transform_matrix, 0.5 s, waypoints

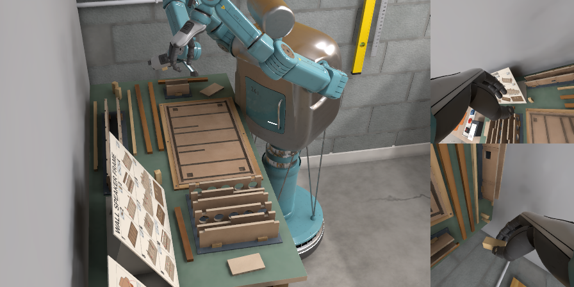R 374 -330 219, -57 -65 -49, 80 -56 -19, 16, tips 15 31 124, 21 61 126, 5 63 125. L 546 -16 404, 0 0 -100, -100 0 0, 32, tips 15 -23 125, 21 -70 125, 4 -70 125. Base. Camera 1493 1065 1197, -56 -56 -61, -71 71 1
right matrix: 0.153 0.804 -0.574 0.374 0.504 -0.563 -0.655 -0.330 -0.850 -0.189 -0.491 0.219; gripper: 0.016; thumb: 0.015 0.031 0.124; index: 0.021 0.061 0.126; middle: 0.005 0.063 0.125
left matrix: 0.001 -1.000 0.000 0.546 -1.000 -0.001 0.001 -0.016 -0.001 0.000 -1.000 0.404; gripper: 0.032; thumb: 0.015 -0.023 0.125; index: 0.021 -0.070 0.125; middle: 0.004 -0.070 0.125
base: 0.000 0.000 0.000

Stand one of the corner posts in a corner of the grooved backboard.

right matrix: 0.138 0.793 -0.593 0.359 0.489 -0.575 -0.656 -0.289 -0.861 -0.200 -0.467 0.106; gripper: 0.000; thumb: 0.016 0.041 0.122; index: 0.021 0.054 0.123; middle: 0.005 0.060 0.124
left matrix: 0.001 -1.000 0.001 0.546 -1.000 -0.001 0.000 -0.016 0.000 -0.001 -1.000 0.404; gripper: 0.031; index: 0.021 -0.070 0.126
